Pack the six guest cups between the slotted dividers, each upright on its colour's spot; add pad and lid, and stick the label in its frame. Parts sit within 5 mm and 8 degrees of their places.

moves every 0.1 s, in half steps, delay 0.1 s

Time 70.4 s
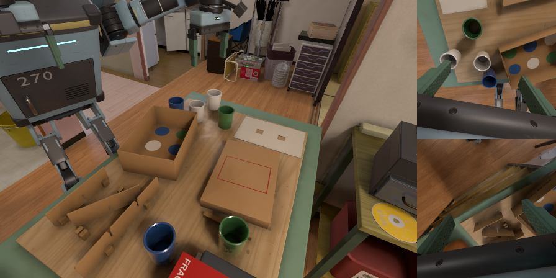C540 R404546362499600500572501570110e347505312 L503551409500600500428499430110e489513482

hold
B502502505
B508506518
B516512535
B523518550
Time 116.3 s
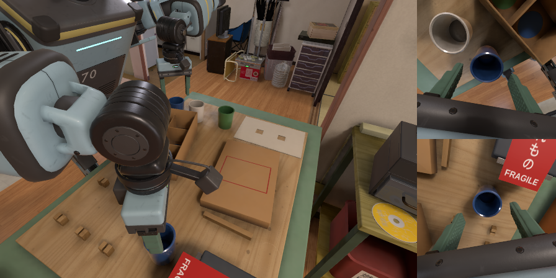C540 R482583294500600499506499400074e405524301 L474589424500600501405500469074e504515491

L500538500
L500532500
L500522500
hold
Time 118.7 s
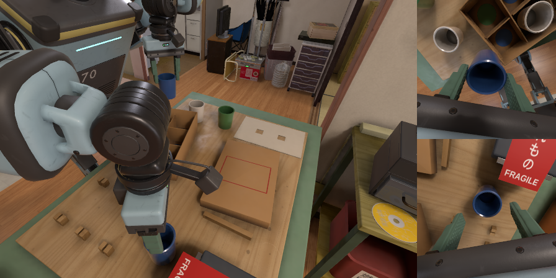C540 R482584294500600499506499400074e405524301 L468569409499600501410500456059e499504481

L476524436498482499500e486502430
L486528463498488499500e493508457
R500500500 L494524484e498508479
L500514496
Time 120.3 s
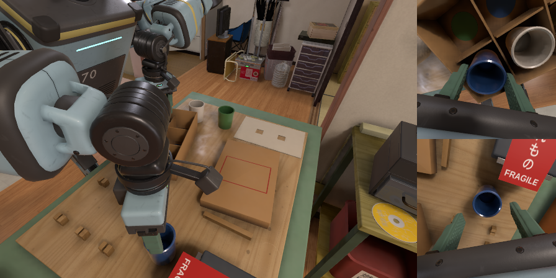C540 R482584294500600499506499400074e405524301 L464594397500600501416500445059e498512460

L500510500500500500506
hold
hold
L500500500
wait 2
R496510500 L500474500
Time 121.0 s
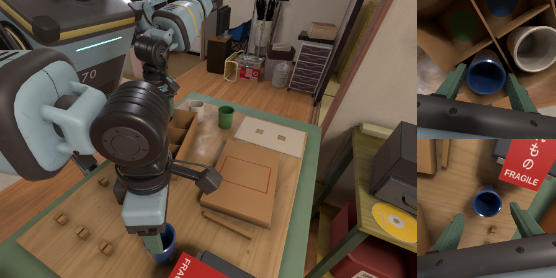C540 R482583294500600499506499400074e405524301 L464596397500600501416500445065e499514459

R494520499 L504448502
R494524499500502500500 L518440517500496500500
R498520499 L534446536500492500500e505472557
R500512500 L551458552500488500500e509476577
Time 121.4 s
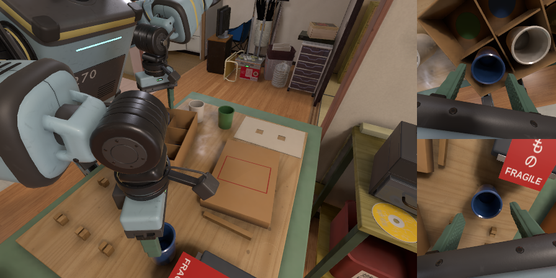C540 R481587294500600499505499400074e404525301 L466587399500600501417500444065e499510464

L563472564500486500509e511490586
L568482569502486501500e512500594
L568486569502486501500e507504591
L568488569500486500500e501506589
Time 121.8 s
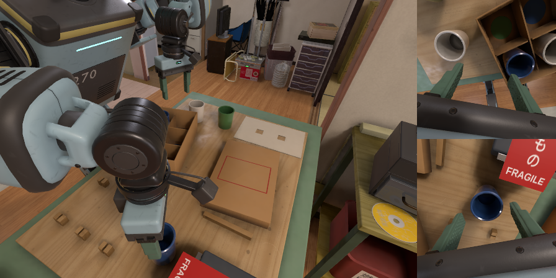C540 R481589294500600499505499400074e404526301 L478580412499600501423500436074e501507482

L568488569501486498500
L561488563501486498500
L554490556502488501500
L539492540502492501500
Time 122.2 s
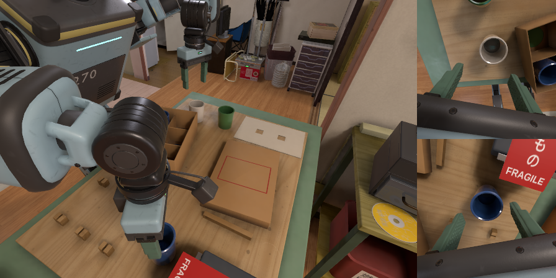C540 R481588294500600499505499400074e404526301 L493577426499600500430500429074e501510501

L524496524500494500500
L513498510
hold
L500500500
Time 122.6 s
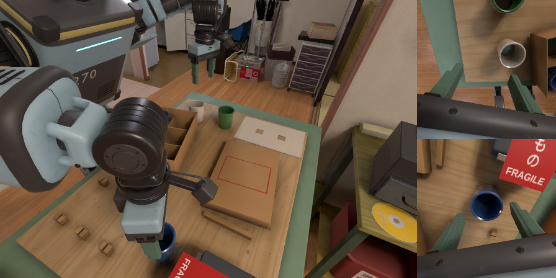C540 R481589294500600499505499400074e404526300 L499576432499600500433499425074e500512508

hold
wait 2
R500510500
R500522500
R498534499499500502500
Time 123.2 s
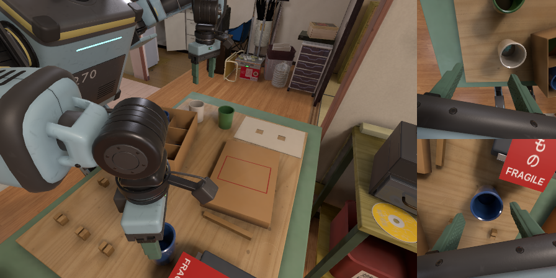C540 R481589294500600499505499400074e404526300 L499576432499600500433500425074e500512508

R498538499
R499532502
R499522502
R500510500
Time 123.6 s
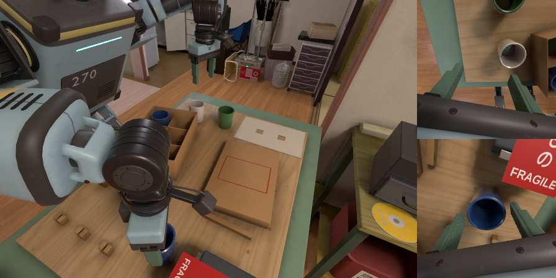C540 R481597294499600499505499400074e405529300 L499576432499600501433500425074e500512508

hold
hold
R500500500500500500482
hold
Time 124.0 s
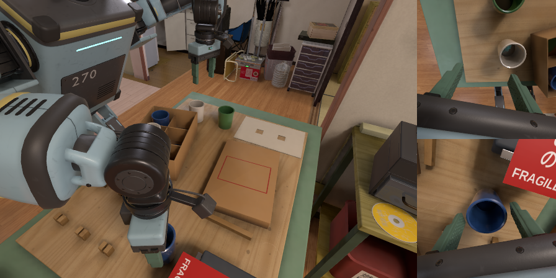C540 R481598294499600499505499400073e405530300 L499576432499600500433500425074e500512508

hold
hold
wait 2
R500480500
R500458500
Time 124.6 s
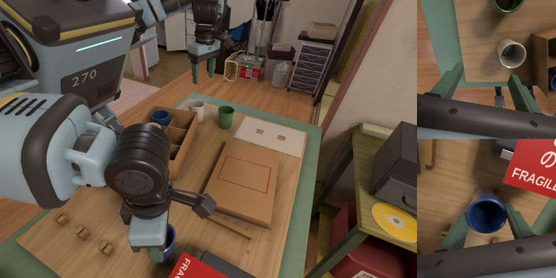C540 R481598294499600499505499400058e405530300 L499576432499600501433500425074e500512508

R500428500
R501406503500498500500
R500400520500496500500e498454510
R499410541500492500500e497452512
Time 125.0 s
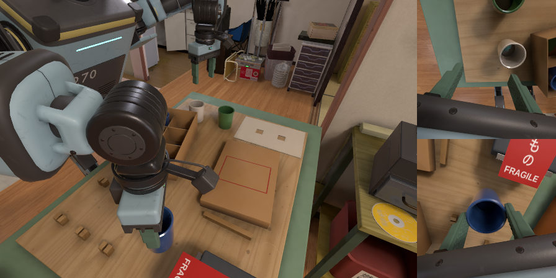C540 R481581295500600499506499400058e404524301 L499576432499600501433500425074e500512508

R498436572500486500500e498464510
R497468598500482500500e500476509
R496488610500480500500e508482510
R496496610500478500500e514484513
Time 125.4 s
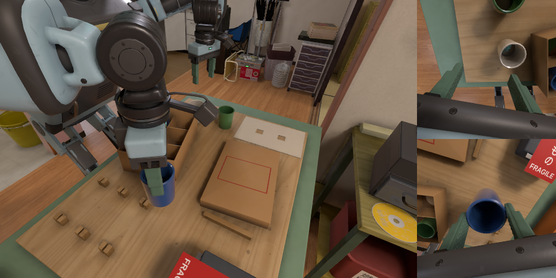C540 R480569312500600499517499401058e404516303 L499576432499600501433500425074e500512508

R496500610502478501500e521486516
R495500612502478501500
R495500612500480500500
R496500613500478500500
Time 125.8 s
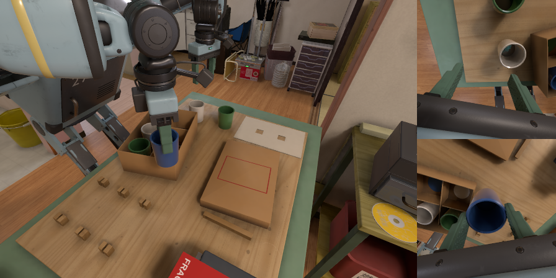C540 R480569337500600499533499406058e408513306 L499576432499600501433500425074e500511508

R496500610502478501500
R496504610502478501500e543486540
R496512604500480500500e544488542
R496520591500484500500e542496539
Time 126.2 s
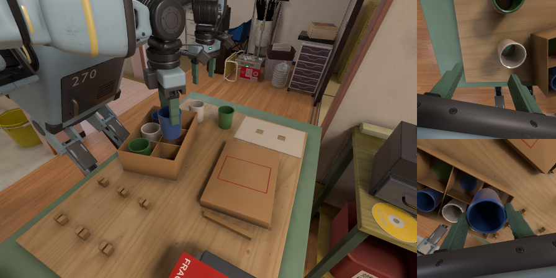C540 R479570361500600499548499413058e417510314 L499576432499600501433500425074e500511508

R497526560502488501500
R499526530
R500516509
R500506500
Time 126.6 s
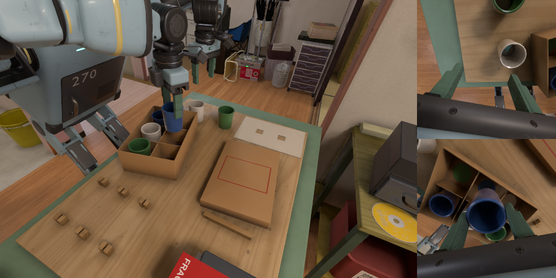C540 R479576373499600499554500416058e424511320 L499576432499600501433500425074e500512508

hold
hold
R500514500
R500534500499500497500
R500556500
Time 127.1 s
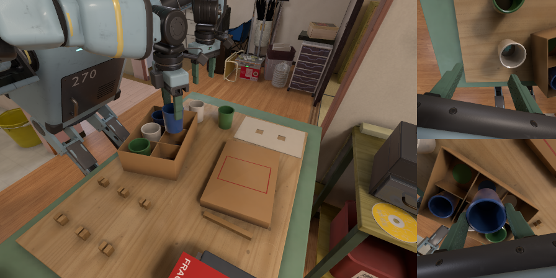C540 R479577373500600499554500416058e424512320 L499576432499600500433500425074e500511508

R501570498
R500570500
R500556500e512522503
R499538502
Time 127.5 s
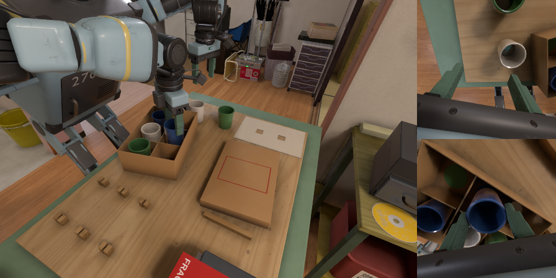C540 R479591372500600499554499416058e427519319 L499576432499600501433500425074e500512508

R499524502500500500507
R500510500
hold
hold
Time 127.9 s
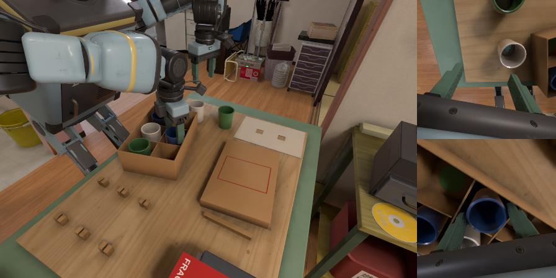C540 R479597373500600499554498416065e428521319 L499576432499600500433500425074e500511508

hold
hold
R500474500
R499448497
R492428483500504500500
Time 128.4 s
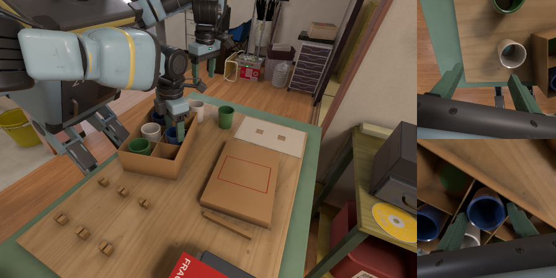C540 R479593372501600499554498416065e428520319 L499576432499600501433500425074e500512508

R482426463500510500500
R470442436500520500500e438470458
R461464414500526500460e425482448
R455482402500528500460e419496445
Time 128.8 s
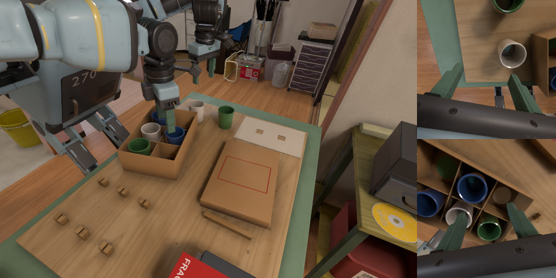C540 R474580362501600499545499411065e418513314 L499576432499600500433499425074e500512508

R454492399502530501460e416504448
R454498399501530503460
R455498402499530502465
R457498407498528499500
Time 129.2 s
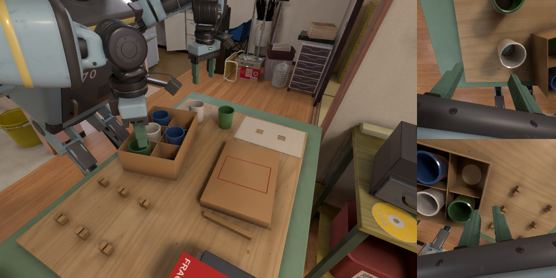C540 R463578340500600500524500403013e400514302 L499576432499600500433499425074e500512508

R460498415498526499500
R471498438499520502500
R483498461499512502500e470502493
R493500481
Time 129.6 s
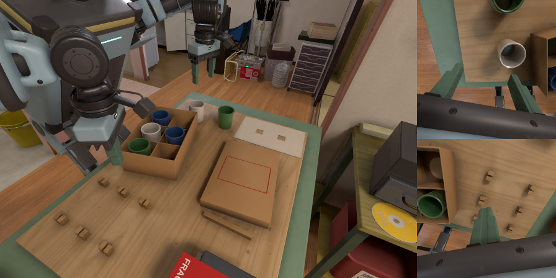C540 R456577324500600500507500400000e385518296 L499576432499600500433500425074e500512508

hold
hold
hold
B499501495
B499506482
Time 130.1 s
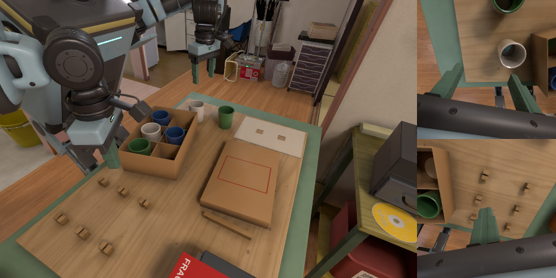C540 R455578323500600499506499400000e383518296 L499576432499600501433500425074e500512508

B498512464
B498517449
B498520441
B498520442
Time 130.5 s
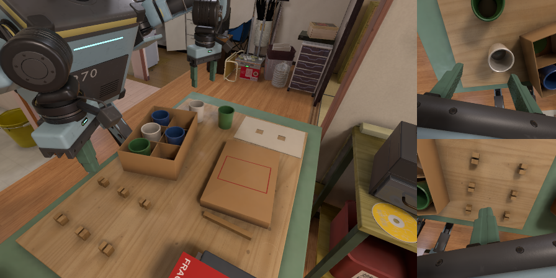C540 R442577320500600499494499400000e370518301 L499576424499600501425500434074e508512500

B498517448
B498513461
B499507479
hold
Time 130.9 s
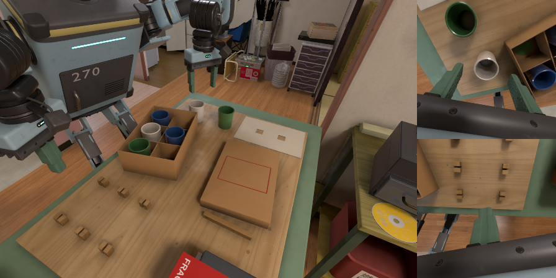C540 R427577319500600499479499402000e352518311 L498576414499600501416500445074e519512487

hold
hold
hold
hold
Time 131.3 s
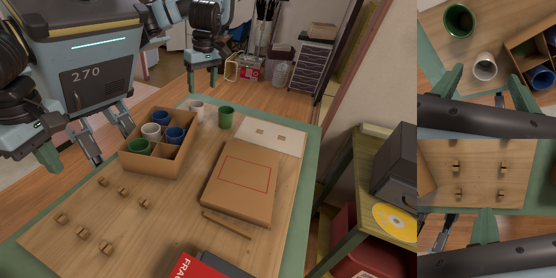C540 R427578319500600499479499402000e351518312 L498576413499600501416500445074e519512486

L516504499
L536510494
L556520493
L572526491
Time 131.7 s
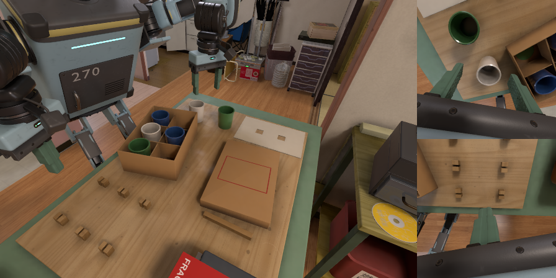C540 R427577319500600499479499402000e351518312 L503578412499600501416499445074e520513486

L577532491
L569536490e505516494
L545534492e504514491
L521526497e503512497
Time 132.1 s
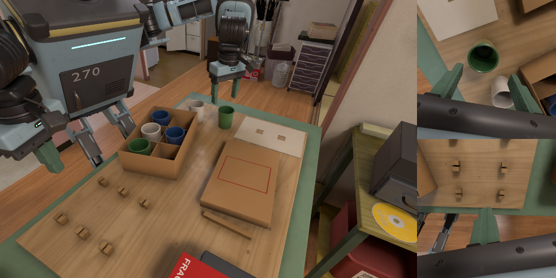C540 R427578319500600499479499402000e351518312 L519585410498600501416499445074e521518486

L507514499
hold
hold
L500500500
L500502500
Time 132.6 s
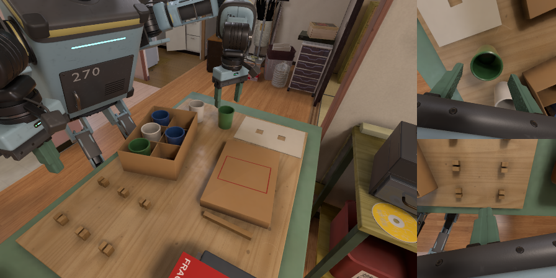C540 R427577319500600499479499402000e351518312 L520588410499600501416499445074e522520485

L500510500
L500522500499500497500
L500534500
L500540500
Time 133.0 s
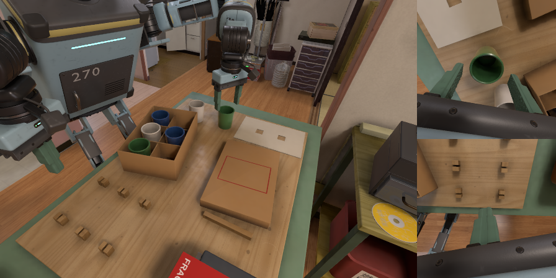C540 R427577319500600499479499402000e351518312 L520591410500600500416500445074e522521485

L500532500
L500522500
hold
hold
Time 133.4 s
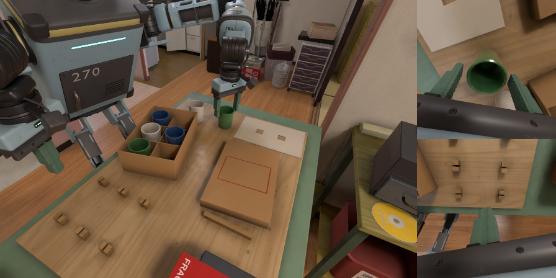C540 R427577319500600499479499402000e351518312 L520597410500600500416500445074e523524484

L500500500500500500482
hold
hold
hold
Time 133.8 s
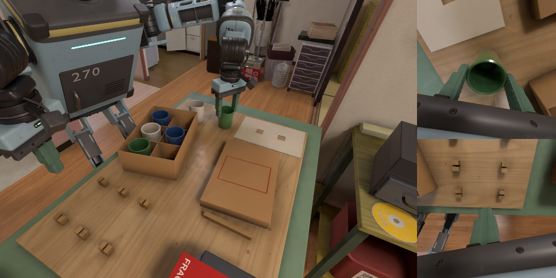C540 R427577319500600499479499402000e351518312 L520597410500600500416500445059e523524484

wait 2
L500480500
L500456500
L501428498e490462507
L496410498
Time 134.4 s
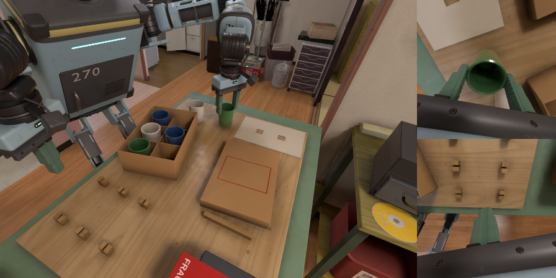C540 R427578319500600499479499402000e351518312 L520593410500600500416500445059e523522485

L483400490
L464410483
L436438471e486462469
L411466459e484464453
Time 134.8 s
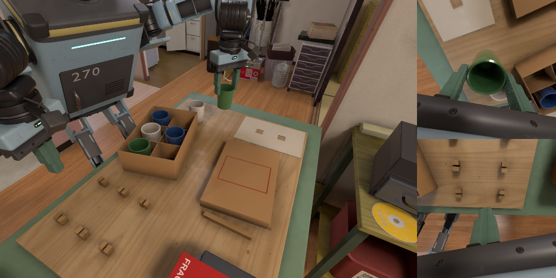C540 R427577319500600499479499402000e351518312 L516573408500600500416500445059e520513484

L400488454e483472441
L400502454e481478436
L406512457e482486434
L417518464e484494440
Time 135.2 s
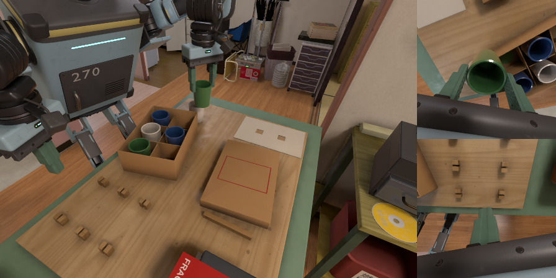C540 R427578319500600499479499402000e351518312 L496569399500600501416501445059e516507472

L445526477e489500457
L473528487
L491518496
hold
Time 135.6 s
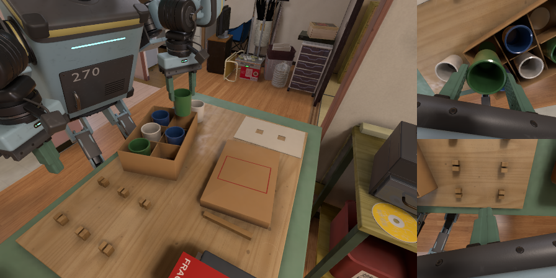C540 R427578319500600499479499402000e351518312 L483574393500600501416501445059e513506462

hold
hold
L500516500
L500534500
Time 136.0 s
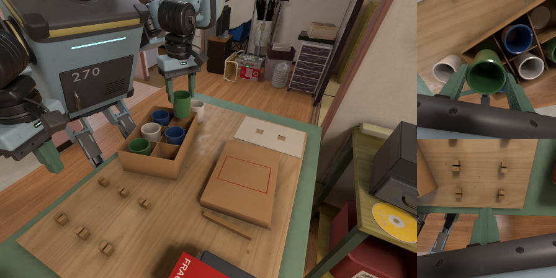C540 R427577319500600499479499402000e351518312 L483575393500600500416500445059e513507462

L500556500
L499572502e509530486
L499568502e506524487
L500556500
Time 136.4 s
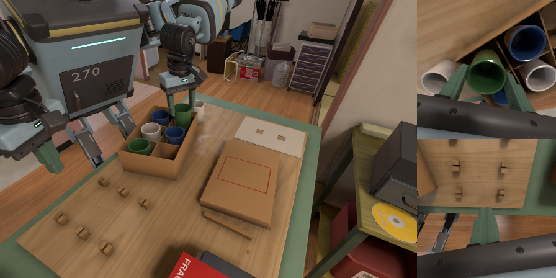C540 R427577319500600499479499402000e351518312 L483588393500600501416500445059e515512460

L500540500
L500526500500502500506
hold
L500502500
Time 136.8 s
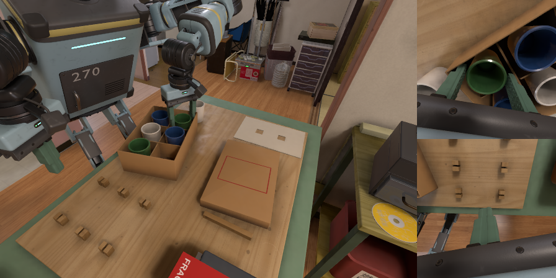C540 R427578319500600499479499402000e351518312 L483596393500600501416500446065e516516457

hold
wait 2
L500472500
L500446504
L509438524498506499500
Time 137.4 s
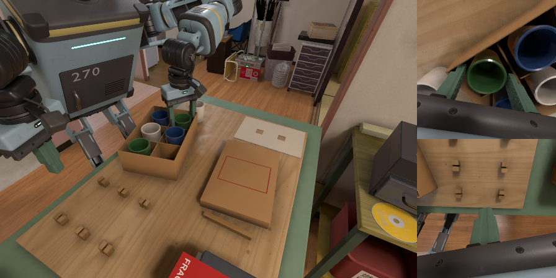C540 R427578319500600499479499402000e351518312 L483594393500600501416500446065e516516458

L519448549500514500509e509478561
L531468571502520501500e515488582
L534488584500524500500e516502593
L533506581500524500500e515514591
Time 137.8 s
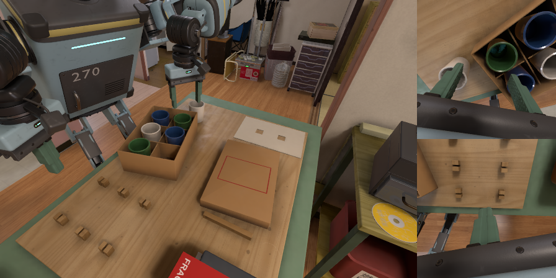C540 R427577319500600499479499402000e351518312 L487583403500600500411500454074e518511471

L528516572502522501500e513524581
L518522546502514501500e508520550
L511524523500506500500e503514521
L504514506500502500500
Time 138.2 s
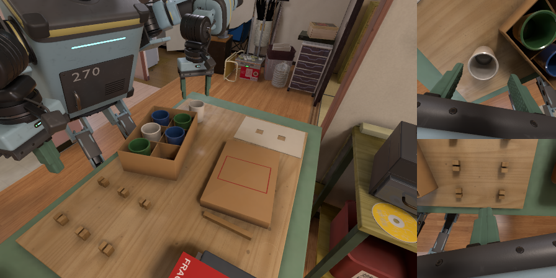C540 R427578319500600499479499402000e351518312 L493586418500600500405500468074e520515488

L499504502
hold
hold
L501510498
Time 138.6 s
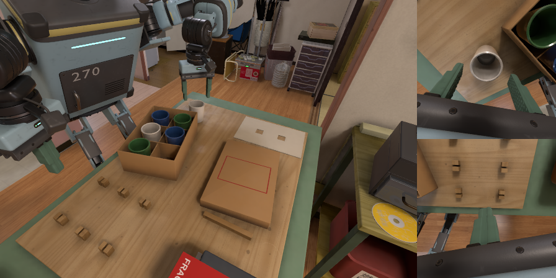C540 R427577319500600499479499402000e351518312 L493588419500600500405500469074e521516489

L501522498503500499500
L500532500
L500538500
L500532500
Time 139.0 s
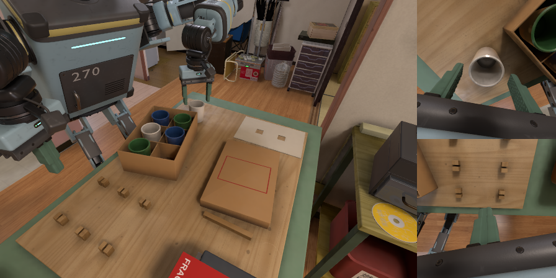C540 R427578319500600499479499402000e351518312 L493593419500600501405500469074e521518487

L500522500
L500510500
hold
hold
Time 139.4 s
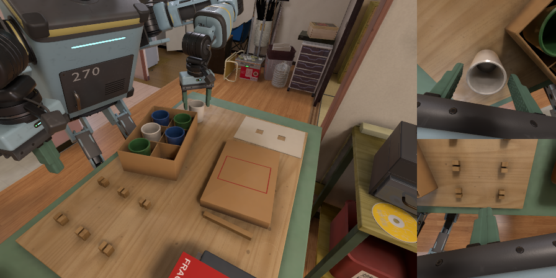C540 R427577319500600499479499402000e351518312 L493597419500600501405500469074e522520486

L500500500500500500482
hold
hold
hold
hold
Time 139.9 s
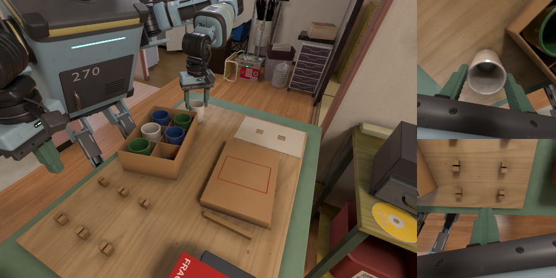C540 R427577319500600499479499402000e351518312 L493597419500600501405500469058e522520486

hold
L500484500
L500464500
L500438500e490468513
L501418498e488462516
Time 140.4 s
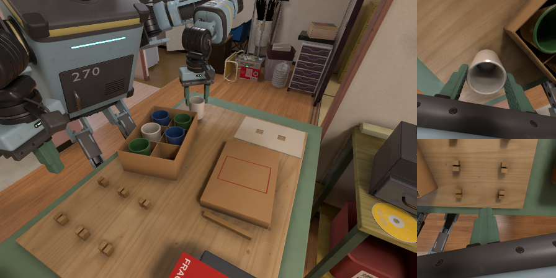C540 R427578319500600499479499402000e351518312 L493592419500600501405500469058e522519487

L499406493e485458509
L494410480500498500500e488466492
L486430449500494500500e494482455
L479458422500490500500e492486422
